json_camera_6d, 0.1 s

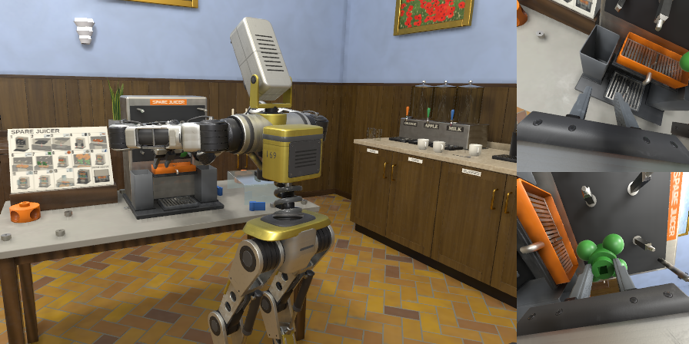R -306 -107 1788, -45 -20 87, 2 -98 -21, 37. L -406 -29 1657, -42 64 65, 78 -12 62, 40. Base. Camera 565, 2 -98 -21
{"right": {"position": [-0.306, -0.107, 1.788], "rotation": [-0.892, 0.077, -0.446, 0.022, -0.977, -0.213], "gripper": 0.037}, "left": {"position": [-0.406, -0.029, 1.657], "rotation": [-0.473, -0.759, 0.447, 0.776, -0.120, 0.619], "gripper": 0.040}, "base": [0.000, 0.000, 0.000]}

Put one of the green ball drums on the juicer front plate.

{"right": {"position": [-0.313, -0.111, 1.800], "rotation": [-0.891, 0.077, -0.448, 0.025, -0.976, -0.218], "gripper": 0.027}, "left": {"position": [-0.406, -0.030, 1.656], "rotation": [-0.473, -0.759, 0.447, 0.776, -0.120, 0.619], "gripper": 0.040}, "base": [0.000, 0.000, 0.000]}
